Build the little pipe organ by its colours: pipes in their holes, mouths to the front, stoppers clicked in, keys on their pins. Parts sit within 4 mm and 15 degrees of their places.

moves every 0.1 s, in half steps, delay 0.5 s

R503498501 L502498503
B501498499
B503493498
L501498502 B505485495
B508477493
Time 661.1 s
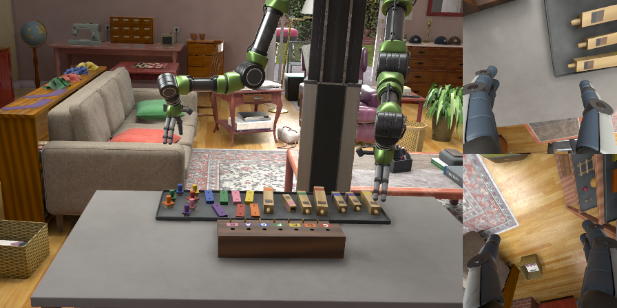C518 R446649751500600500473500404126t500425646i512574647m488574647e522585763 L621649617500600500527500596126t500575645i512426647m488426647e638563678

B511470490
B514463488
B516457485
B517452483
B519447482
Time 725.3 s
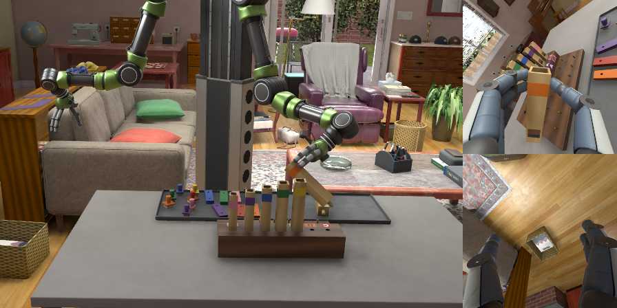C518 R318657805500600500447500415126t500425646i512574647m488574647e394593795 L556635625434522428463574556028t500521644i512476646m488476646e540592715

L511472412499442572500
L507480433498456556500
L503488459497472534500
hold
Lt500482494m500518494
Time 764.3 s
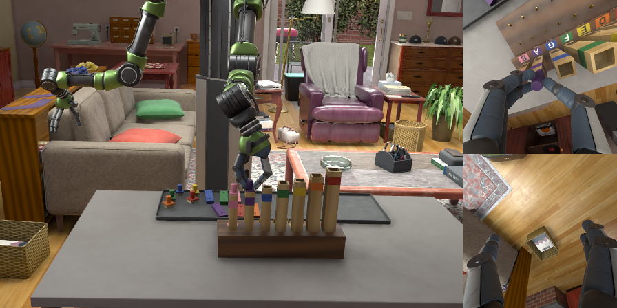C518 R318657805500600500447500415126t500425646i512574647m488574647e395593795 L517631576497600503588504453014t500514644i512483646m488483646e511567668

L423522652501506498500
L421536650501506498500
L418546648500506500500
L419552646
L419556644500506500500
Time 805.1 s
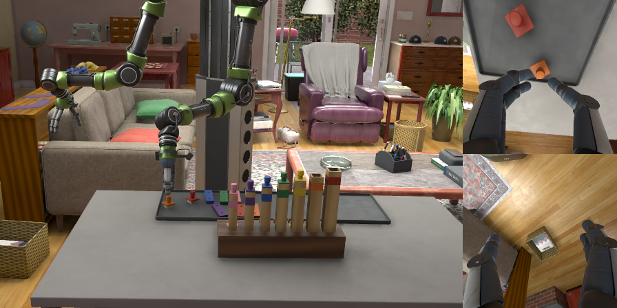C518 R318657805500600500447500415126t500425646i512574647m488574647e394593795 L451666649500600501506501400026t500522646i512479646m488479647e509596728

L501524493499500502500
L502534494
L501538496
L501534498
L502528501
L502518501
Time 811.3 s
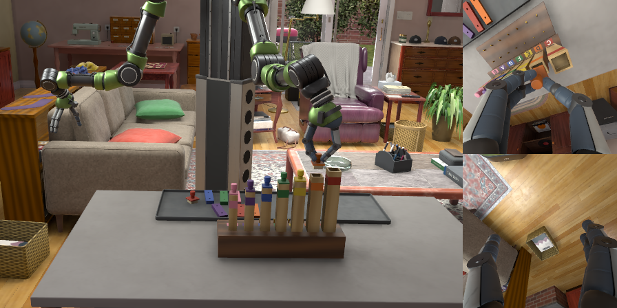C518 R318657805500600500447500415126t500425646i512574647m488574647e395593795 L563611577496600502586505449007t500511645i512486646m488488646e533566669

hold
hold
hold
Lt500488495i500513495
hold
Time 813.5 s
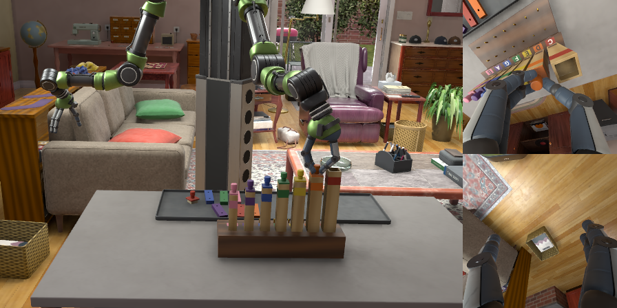C518 R318657805500600500447500415126t500425646i512574647m488574647e394593795 L563620577495600501588505452005t500510643i512487645m488489646e533566669

L500508503t500495498i500505499m500504499
Lt500501500i500499500m500499500
L500506503t500502500i500498500m500498500
L500498503t500503500i500497500m500497500
L498482506t500503500i500496500m500496500
L488462521500504500500t500508501i500494500m500492500
L471448541500510500500t500507501
L440458575500520500500t500505501i500498500
L411478603498528499500i500499501m500498501
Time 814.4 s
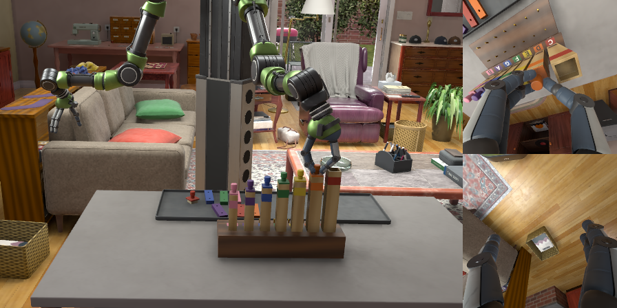C518 R318657805500600500447500415126t500425646i512574647m488574647e394593795 L563620577495600501588505452008t500512644i512486646m488488646e532567670

L389508621498534499500t500501501
L376528626498538499500
L371542627501540498500
L368552624501540498500
L369558622501538498500
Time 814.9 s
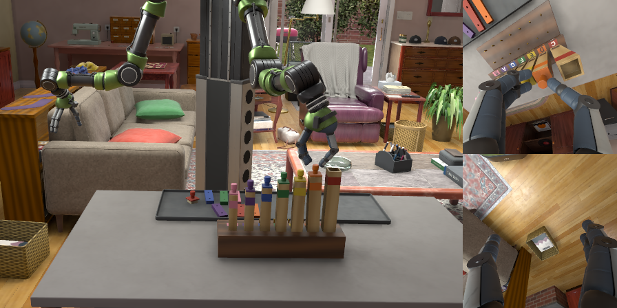C518 R318657805500600500447500415126t500425646i512574647m488574647e395593795 L561615580495600501586505450023t500520644i512479646m488480646e531572674

L367562621500538500500
L369566620500538500500
L368568617500540500500
L371572614500538500500
L372576612500538500500
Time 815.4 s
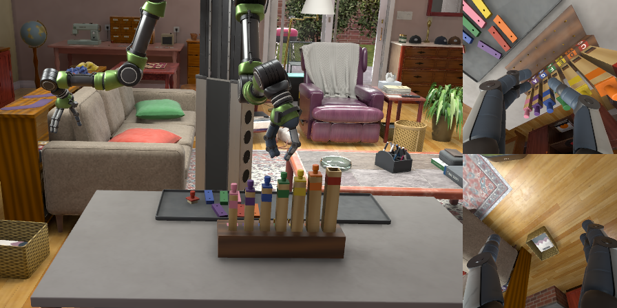C518 R318657805500600500447500415126t500425646i512574647m488574647e395593795 L537619604497600501571503430026t500522645i512479647m488479647e520589698

L374580611499538502500
L374582611499538502500
L378588609499540502500
L379592607500540500500
L385602600500538500500
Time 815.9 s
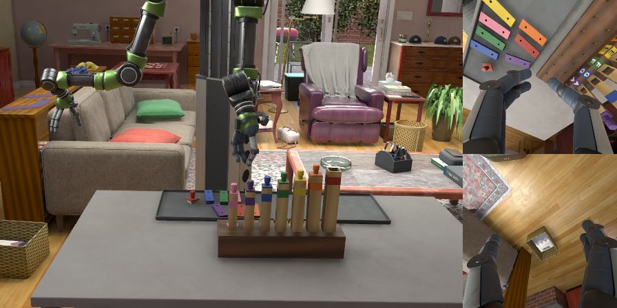C518 R318657805500600500447500415126t500425646i512574647m488574647e395593795 L511631626499600502551502414026t500522645i512479647m488479647e516596724

L395606592500536500500
L416600573500532500500
L441582552499524502500
L467554530500516503500
L484530516500508503500
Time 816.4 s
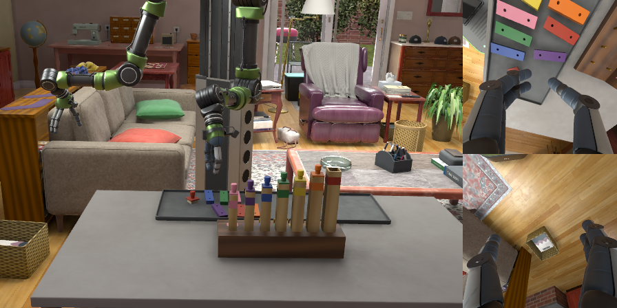C518 R318657805500600500447500415126t500425646i512574647m488574647e394593795 L489646645500600501530501405026t500522645i512479647m488479647e519597741

hold
hold
L502500501
hold
hold
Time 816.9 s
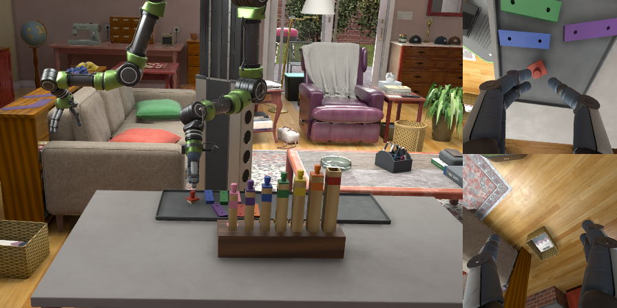C518 R318657805500600500447500415126t500425646i512574647m488574647e394593795 L471665660501600500508500400026t500522645i512479647m488479647e523597744

hold
L504500498
L506500499
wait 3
L503512497498500499500
L502524494
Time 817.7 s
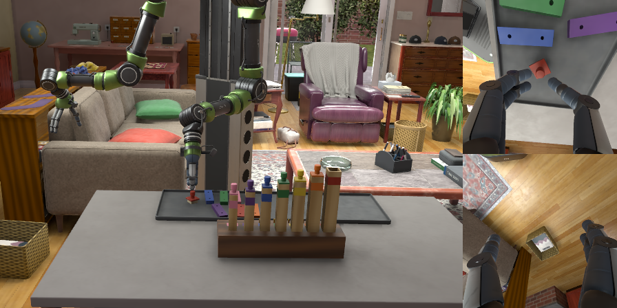C518 R318657805500600500447500415126t500425646i512574647m488574647e394593795 L470666661500600501507501400026t500522645i512479647m488479647e523597744

L502534494
L501538496
L503534500
L502528501
L502518501
hold
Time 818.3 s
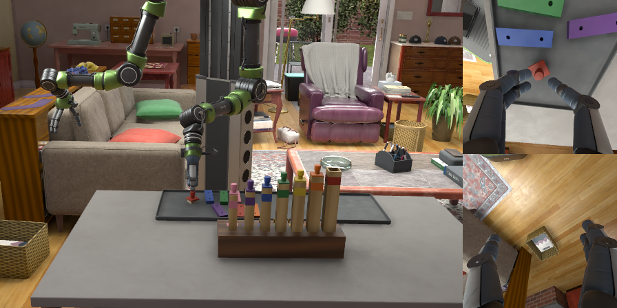C518 R318657805500600500447500415126t500425646i512574647m488574647e394593795 L471667661500600501507501400026t500522645i512479647m488479647e523597744

hold
hold
hold
L503500500t500495500i500506500m500506500
hold
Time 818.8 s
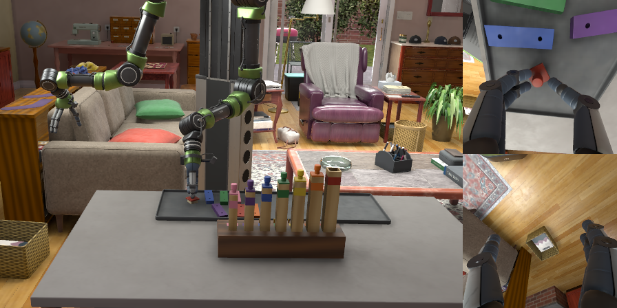C518 R318657805500600500447500415126t500425646i512574647m488574647e394593795 L471673660501600500507500400026t500522645i512479647m488479647e522597743

L503502500t500495500i500506500m500506500
Lt500495500i500506500m500506500
L502500501t500495500i500506500m500506500
Lt500495500i500506500m500506500
Lt500497499i500503499m500503499
L502498501t500492496i500506497m500506497
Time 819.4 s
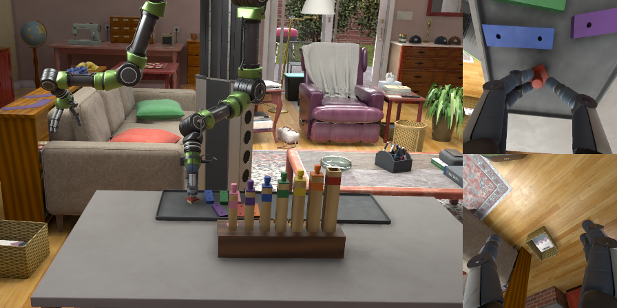C518 R318657805500600500447500415126t500425646i512574647m488574647e394593795 L471674660501600500507500400017t500518646i512483647m488484647e522597743

L503488500t500486493i500510495m500510495
L504470498t500485493i500512495m500512495
L516440490499496502500i500512495m500512495
L532412480499490502500
L561394462500480500500
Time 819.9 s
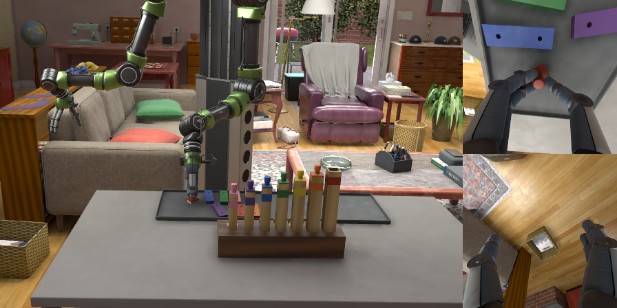C518 R318657805500600500447500415126t500425646i512574647m488574647e394593795 L471674660501600500507500400009t500514646i512488647m488488647e522597743

L584388443502474501500
L606390427502470501500
L617394416502468501500
L626400412502468501500
L628404409501468498500
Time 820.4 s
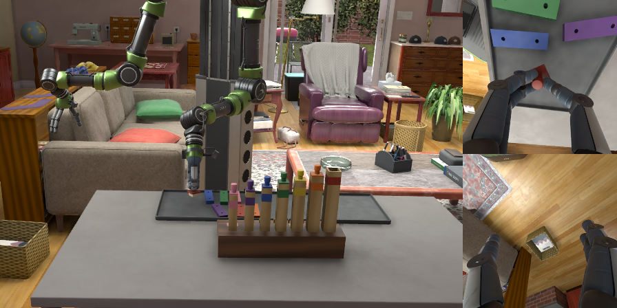C518 R318657805500600500447500415126t500425646i512574647m488574647e394593795 L472668659500600500508500400007t500512644i512488647m488489647e522597744

L631410409501468498500
L632412407501468498500
L634414406500468500500
L635416404502468501500
L635420404502466501500
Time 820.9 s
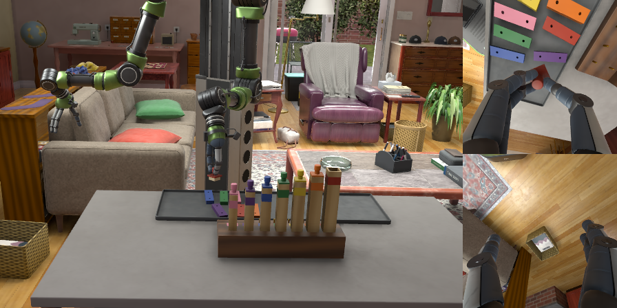C518 R318657805500600500447500415126t500425646i512574647m488574647e394593795 L490647645499600501527501404007t500512644i512488647m488489647e519597742

L636422403502466501500
L635424401500466500500
L636426400500468500500
L636428400501468498500
L637432398501468498500
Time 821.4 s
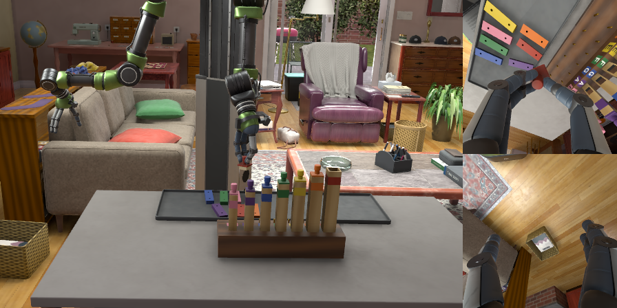C518 R318657805500600500447500415126t500425646i512574647m488574647e394593795 L515631628498600501547502412007t500512644i512488647m488489647e516597725

L636436397500468500500
L635442394500466500500
L632454392500466500500
L625468391500468500500
L602484406500474500500
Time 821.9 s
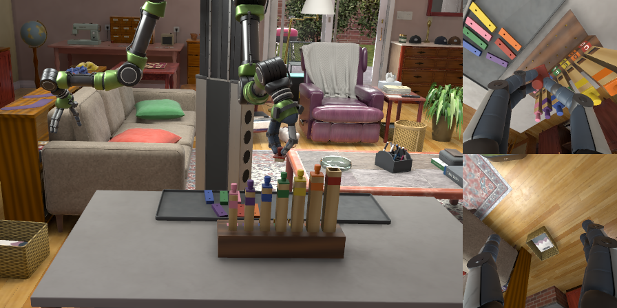C518 R318657805500600500447500415126t500425646i512574647m488574647e394593795 L542615606497600502566504425007t500512644i512488647m488489647e522590701

L577498426500480500500
L544504456t500488495i500513495
L522504480
hold
L501498498498498499500
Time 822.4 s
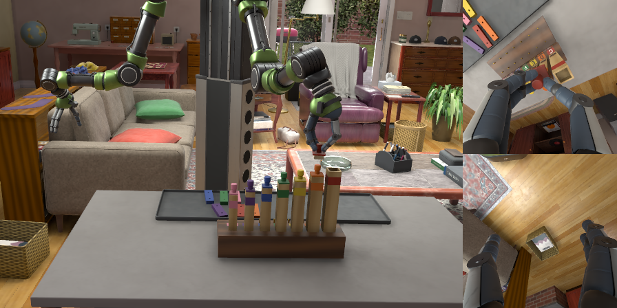C518 R318657805500600500447500415126t500425646i512574647m488574647e395593795 L567606585495600503581505441007t500512644i512488647m488489647e533574677

L499498502
hold
hold
hold
hold
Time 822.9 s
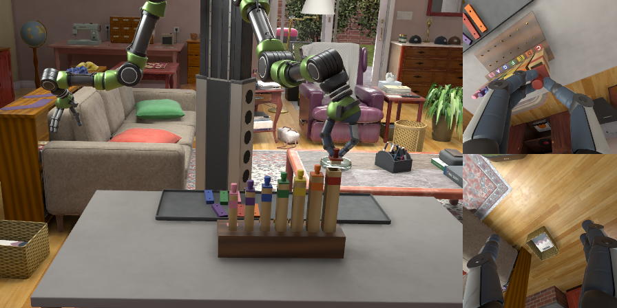C518 R318657805500600500447500415126t500425646i512574647m488574647e395593795 L575607578495600503585505447006t500512645i512488647m488489647e539563668

L499498504
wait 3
L499510504502494501500
L499522504503490503500
L499526504503490503500
L499522504
L500520503
